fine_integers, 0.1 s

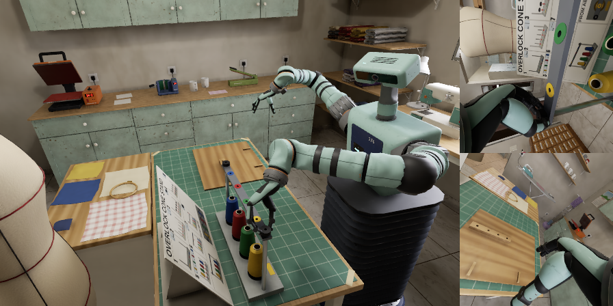R 400 -399 1142, 0 0 -100, 91 -42 0, 81, tips 13 -10 103, 18 89 104, 3 90 105. L 630 344 1117, -5 64 -76, -100 -8 -1, 18, tips 16 -25 104, 19 -56 106, 4 -57 106. Base. Camera 792 816 1607, -15 -86 -48, -98 19 -4
39954,-39943,114158,26472,16882,-55,8060,1261,-1034,10330,1783,8899,10428,339,8963,10528,62988,34388,111675,-19001,17434,6875,1827,1599,-2530,10371,1948,-5561,10572,436,-5673,10577,0,0,0

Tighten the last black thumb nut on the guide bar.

39964,-39947,114140,26469,16881,-60,8060,1258,-1031,10331,1784,8896,10429,337,8961,10529,62951,34449,111640,-17850,18353,6466,327,1299,-4130,9871,1797,-4302,10187,454,-4676,10156,5,-7,2
